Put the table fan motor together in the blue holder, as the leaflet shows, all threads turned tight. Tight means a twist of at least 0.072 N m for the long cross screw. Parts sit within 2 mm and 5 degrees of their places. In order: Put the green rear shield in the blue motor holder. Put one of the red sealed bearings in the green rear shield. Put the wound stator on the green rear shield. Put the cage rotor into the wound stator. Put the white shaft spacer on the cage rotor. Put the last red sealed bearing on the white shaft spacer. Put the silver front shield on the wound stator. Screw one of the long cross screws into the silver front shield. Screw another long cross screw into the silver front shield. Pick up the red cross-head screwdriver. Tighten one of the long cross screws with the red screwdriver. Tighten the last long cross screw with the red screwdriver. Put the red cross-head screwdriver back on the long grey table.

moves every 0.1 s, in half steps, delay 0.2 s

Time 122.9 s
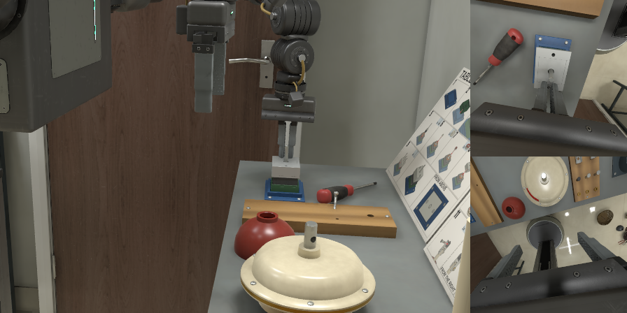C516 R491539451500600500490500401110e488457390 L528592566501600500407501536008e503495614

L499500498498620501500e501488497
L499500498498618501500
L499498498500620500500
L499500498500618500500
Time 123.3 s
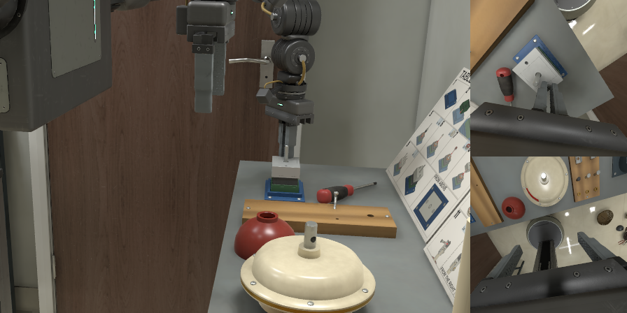C516 R491540451500600500490500401110e488457390 L528592566500600500475500597008e503494613

L499500498500620500500e503484493
L499498498500620500500
L499500498500620500500e500500500
L499500498498618501500
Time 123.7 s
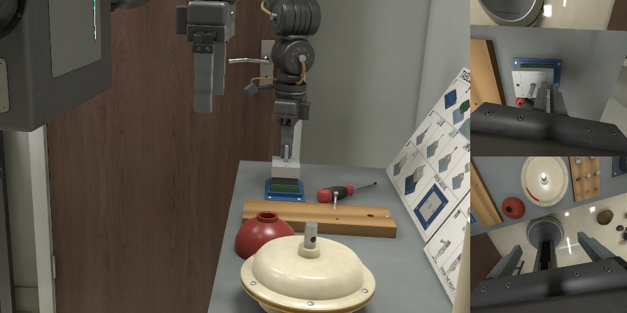C516 R491540451500600500490500401110e488457390 L528592566500600500546500589008e503491612

L497500499498620501500
L498498501500620500500
L500498500500620500500
L500500500501620502500e502502499
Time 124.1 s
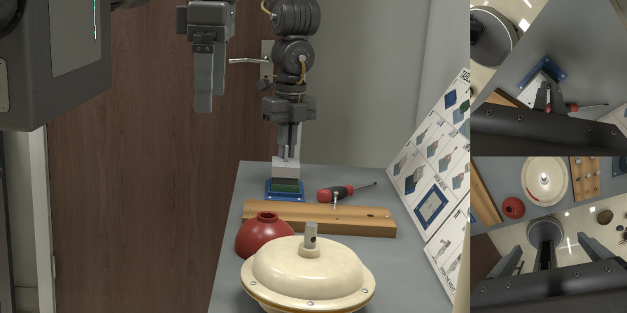C516 R491540451500600500490500401110e488457390 L528592566500600500596500526008e503492613

L500500500501618502500e501510502
L500498500500618500500
L500498500498612501510
L500498500500574500506
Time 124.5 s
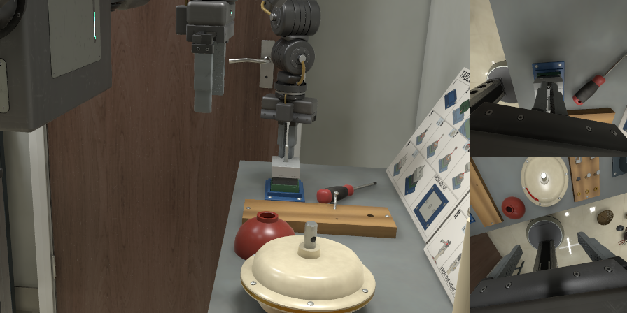C516 R491539450500600500490500401110e488457390 L528592566500600500585500447008e503493613

L500498500500530500500
hold
L498500501500492500500
L500502500500452500500
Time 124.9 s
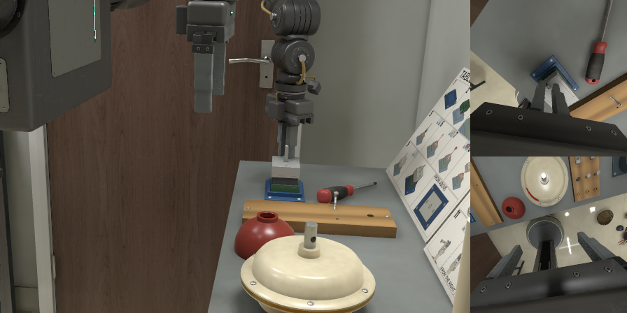C516 R491540450500600500490500401110e488457390 L528591566500600500554500416014e503492613

L499502498500410500500
L500500500500388500500e500506500
L500498500500382500500
L500498500500382500500
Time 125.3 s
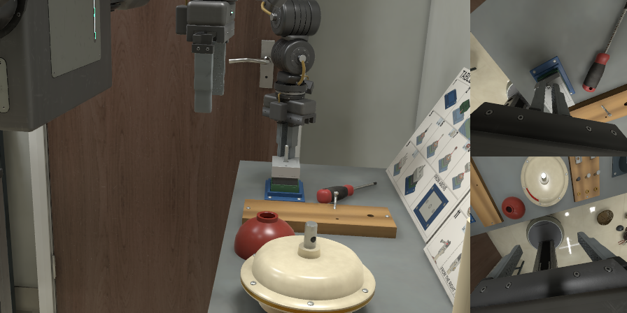C516 R491540451500600500490500401110e488457390 L528592566500600500583500445014e503493613

L499500498500380500500
L500500500502382499500e499508503
L500500500502382499500
L500500500500382500500
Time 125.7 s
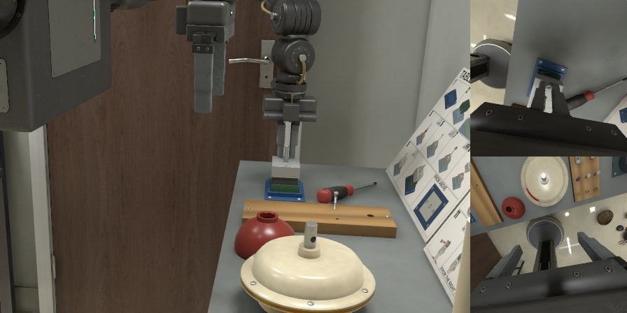C516 R491540451500600500490500401110e488457390 L528592566500600500597500525014e503496614

L498500501500380500500e498506504
L500500500500380500500
L500500500500380500500
L500500500500380500500
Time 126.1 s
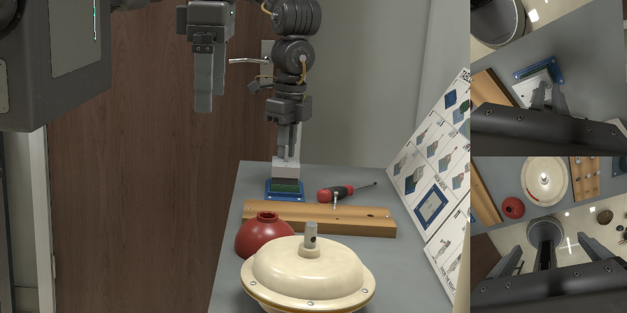C516 R491539451500600500490500401110e488457390 L528591566500600500538500593014e502497615

L500498500502382499500e500504500
L500498500502382499500
L499500498500382500500
L499500498500382500500e500504500
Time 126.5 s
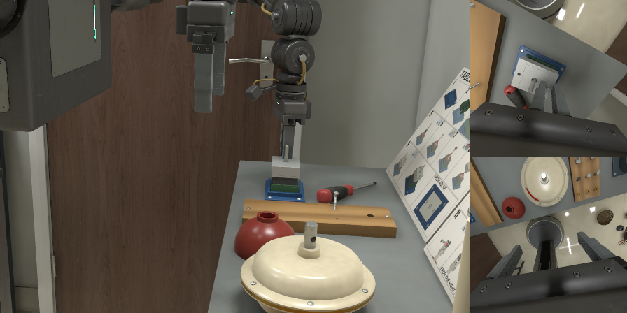C516 R491540451500600500490500401110e488457390 L528591567500600500466500594014e502499615

L500500500500380500500e502486496
L500500500500380500500
L500500500500382500500
L498500501500380500500e501506497
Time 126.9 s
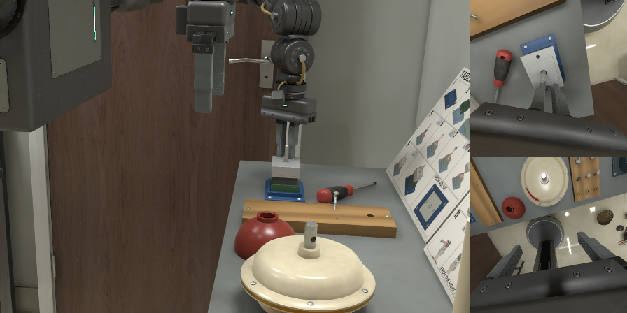C516 R491539451500600500490500401110e488457390 L528591566500600500408500538014e502498615

L500498500500380500500
L500500500500382500500e500500500
L500500500500380500500e503492493
L499500498500380500500
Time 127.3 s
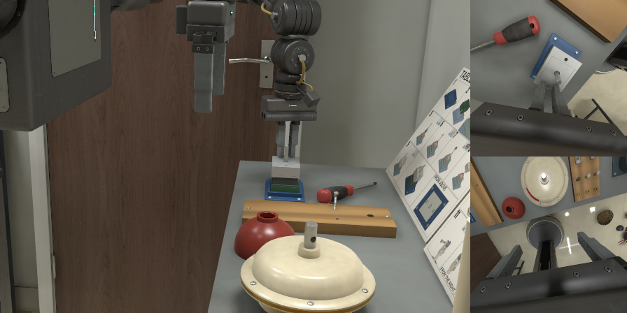C516 R491540451500600500490500401110e488457390 L528591566500600500410500457014e502499615

L499498498500380500500
L498500501500382500500e500502500
L501500502500390500500
L500500500500428500500
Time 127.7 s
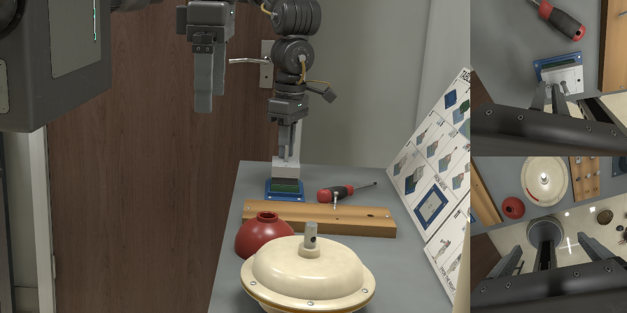C516 R491540450500600500490500401110e488457390 L528591566500600500471500404014e502499615

L499500498500468500500
hold
hold
hold
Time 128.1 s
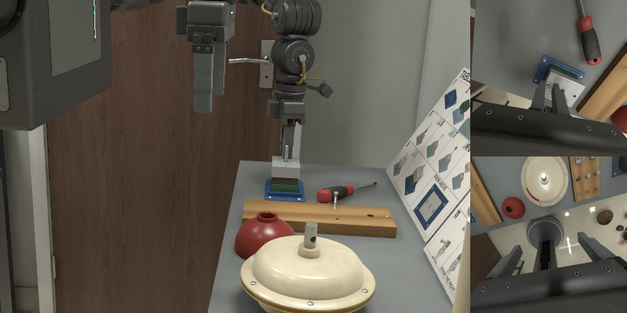C516 R491540450500600500490500401110e488457390 L528591566500600500514500401014e502499615

L500500500500502500486
hold
L500500500500500500500
hold
hold
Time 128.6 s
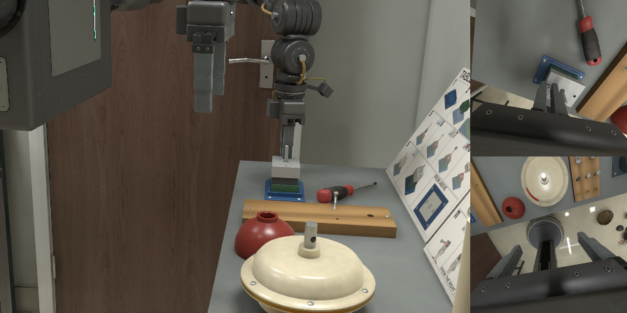C516 R491540451500600500490500401110e488457390 L528591566500600500514500401008e502499615

hold
L500500500500524500500
L500500500500570500500
L500500500500604500500
L500500500500618500500e503490493
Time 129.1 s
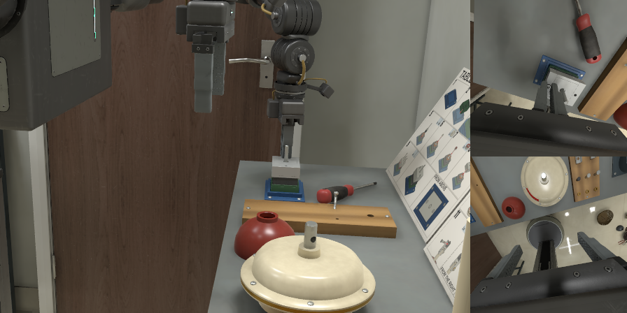C516 R491540451500600500490500401110e488457390 L528591566500600500493500400007e502499615

L500500500500618500500
L499500498500618500500
L499500498500620500500e502488496
L499500498500620500500
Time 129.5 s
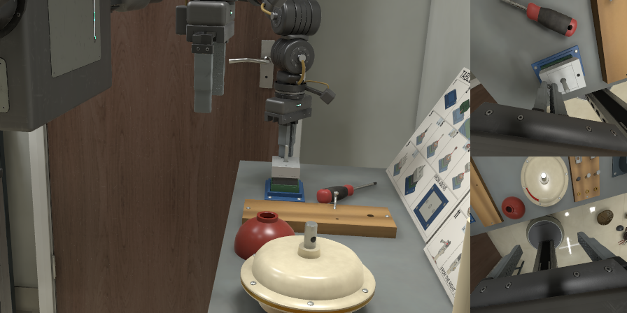C516 R491540451500600500490500401110e488457390 L528591567500600500422500438007e502498615

L499500498500620500500
L499500498500620500500
L499500498499618503500e502490496
L499500498499618503500
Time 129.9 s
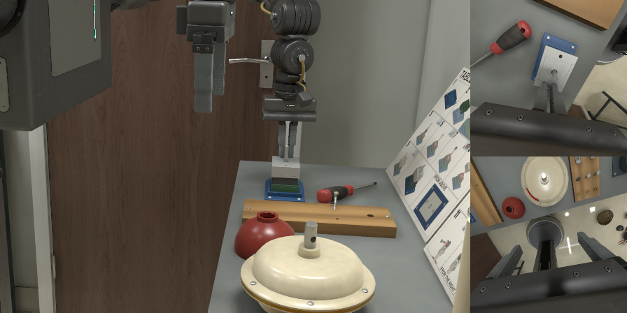C516 R491540451500600500490500401110e488457390 L528591567501600500401501516007e502496615

L499500498500620500500
L499500498500620500500e502488496
L499500498500618500500
L499500498498620501500
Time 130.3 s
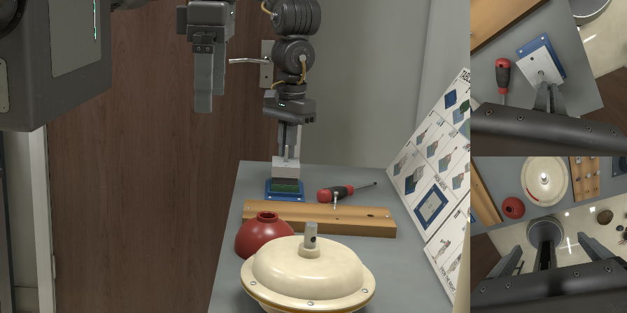C516 R491540451500600500490500401110e488457390 L528591567500600500446500584007e503494613

L499500498498620501500e501486494
L497500499500618500500
L497500499500618500500e500504500
L497500499500618500500
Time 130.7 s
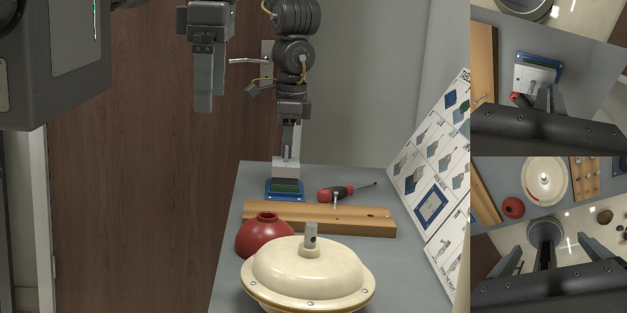C516 R491540451500600500490500401110e488457390 L528591566500600500526500597007e503491612

L497500499499620503500
L497500499499620503500
L498500501500620500500
L498500501500618500500e498506504
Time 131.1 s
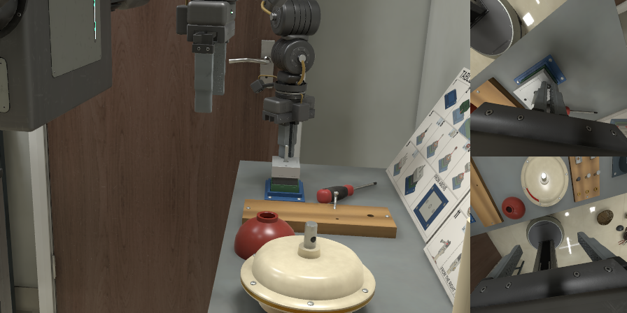C516 R491540451500600500490500401110e488457390 L528591566500600500589500546007e503492612

L498500501500618500500
L500500500500618500500
L500500500501620502500
L500500500501618502500
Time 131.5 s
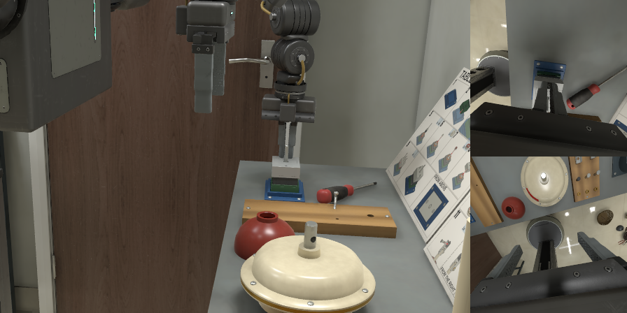C516 R491540450500600500490500401110e488457390 L528592566500600500594500465007e503492613

L500500500500594500500
L500500500500550500500
hold
L500500500500502500500
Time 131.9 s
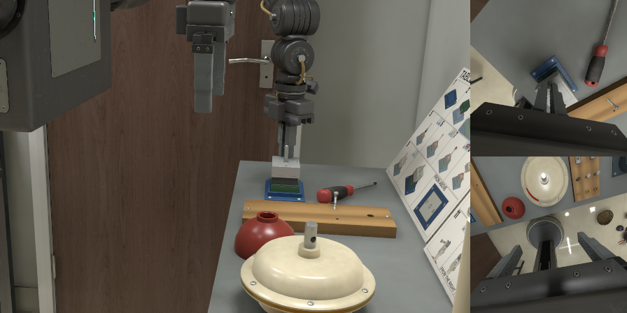C516 R491540450500600500490500401110e488457390 L528592566500600500555500416007e503491612

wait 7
L501500502500500500510
L501500502500500500506
hold
hold
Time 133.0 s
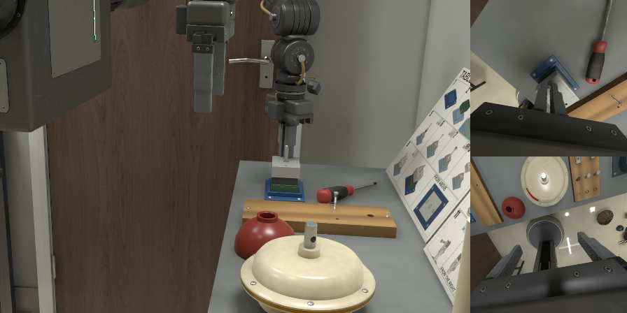C516 R491540450500600500490500401110e488457390 L528591566500600500554500416011e503491612

L500502500
hold
hold
hold
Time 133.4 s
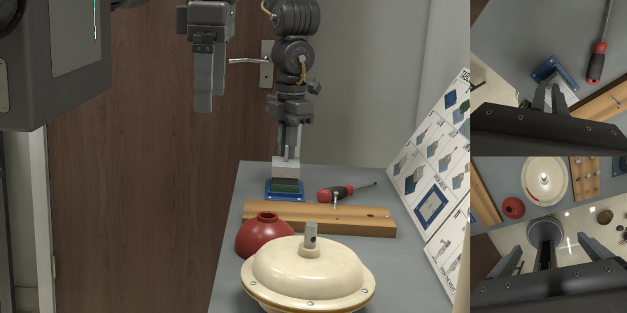C516 R491540450500600500490500401110e488457390 L528592567500600500554500416013e503491612

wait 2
L500480500
L501460497500492500500
L506448488500454500500
L511450478500414500508e504472488
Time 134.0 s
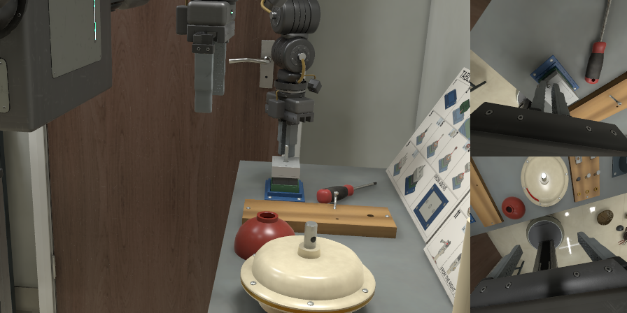C516 R491540451500600500490500401110e488457390 L529588566500600500556500417013e503489613

L518462466500392500500e515478473
L522472458500386500500
L526484453500386500500
L525490451500386500500
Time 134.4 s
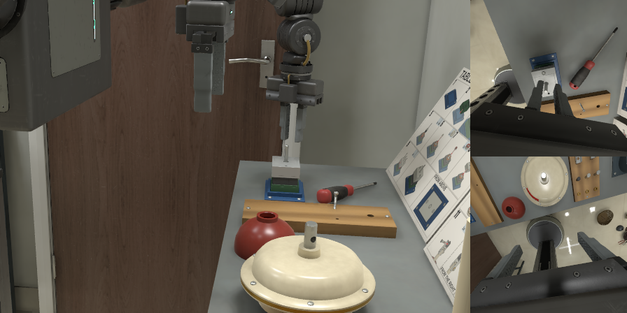C516 R491540450500600500490500401110e488457390 L532579559500600500598500480021e505485608

L525496451500386500500
L525500451500386500500e527506455
L525504451500386500500
L526506450500384500500e525500451
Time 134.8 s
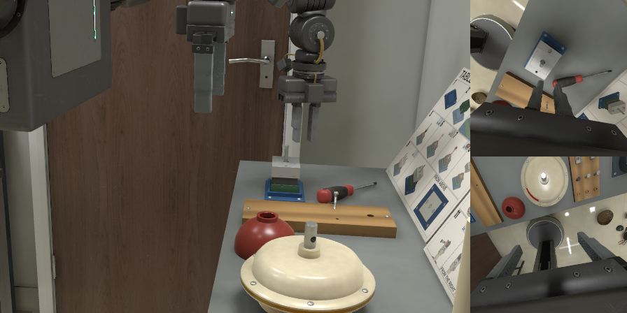C516 R491540451500600500490500401110e488457390 L537579549499600500583500556021e510487600

L526508450502384499500e525502449
L526512453502386499500e524508450
L523516452499386498500
L523518452499386498500e520518455
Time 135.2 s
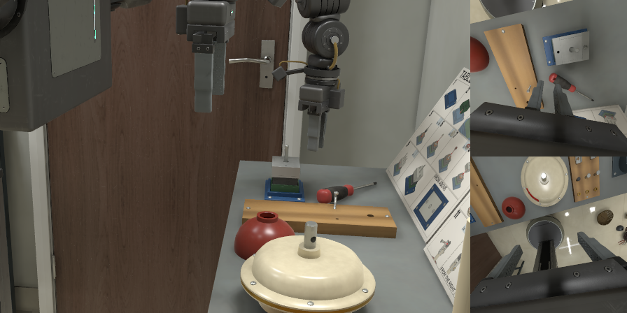C516 R491540450500600500490500401110e488457390 L543581539500600500517500599021e515488589

L524520454500384500500e519514450
L524522457502386499500e517518451
L520526459502390499500
L517530464500400500500e513528462
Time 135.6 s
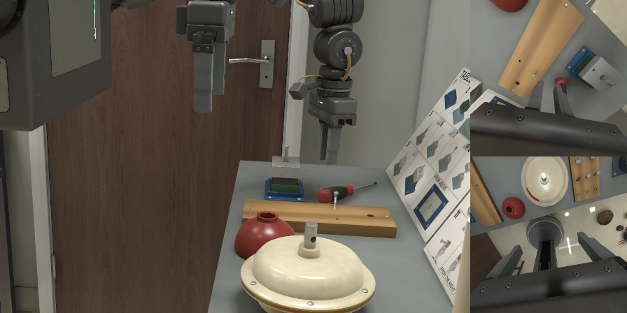C516 R491540451500600500490500401110e488457390 L547584531500600500449500586021e519492580

L515530475500428500500e509514467
L509528484499458498500
L504518492499482498500
L501510497500494500500
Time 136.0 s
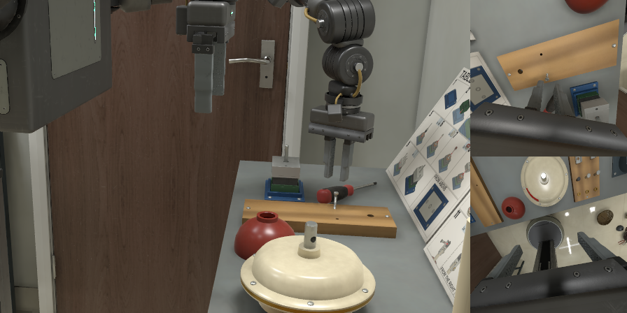C516 R491540450500600500490500401110e488457390 L550591525500600500413500549021e521496573

hold
hold
hold
L500500500
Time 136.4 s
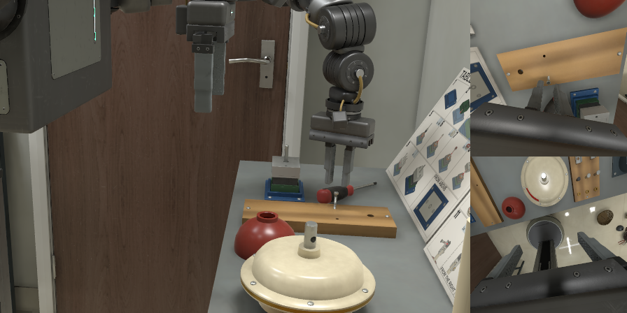C516 R491540450500600500490500401110e488457390 L550592525500600500411500546021e521497572

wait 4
L500510500
L500518500
L500522500
L500516500
L498512501
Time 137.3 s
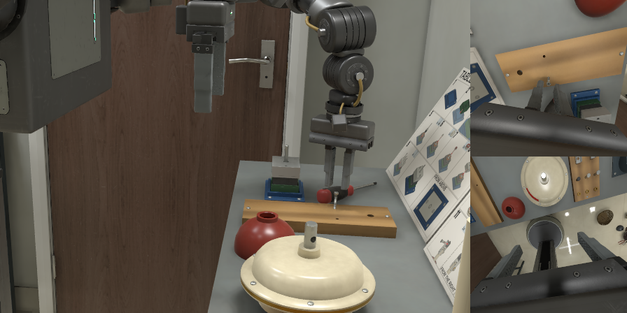C516 R491540450500600500490500401110e488457390 L550594525500600500411500546021e522499572

L498508501
L500506500
L500504500
L500502500
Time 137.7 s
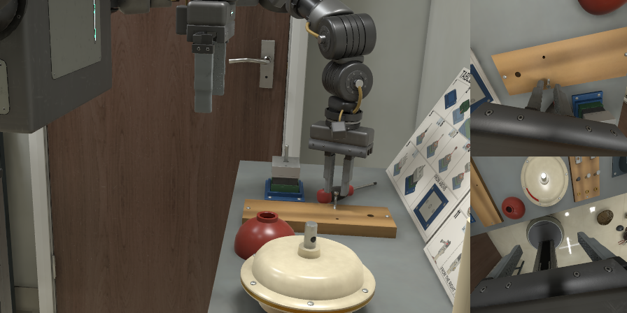C516 R491540450500600500490500401110e488457390 L550597525500600500411500546021e522501572

L500500500500500500479
hold
hold
hold
